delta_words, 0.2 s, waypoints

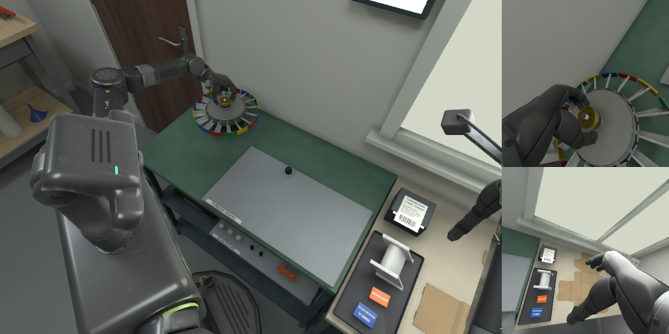R 345 402 201, 0 100 0, 87 0 50, 96, tips 15 -12 123, 21 106 124, 4 106 125, -13 107 122, -28 104 102. L -122 814 954, -1 100 0, -89 -1 -46, 52, tips 14 -14 124, 24 -80 125, 6 -80 125, -10 -40 62, -21 -39 55. Base. Camera 943, -1 80 59, 100 1 0

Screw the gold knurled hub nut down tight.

R away 1 tipaway 0 L right 1 down 1 ccw 17 open 1t500500500i500501500m500500500r500500502l501500503 B500500500
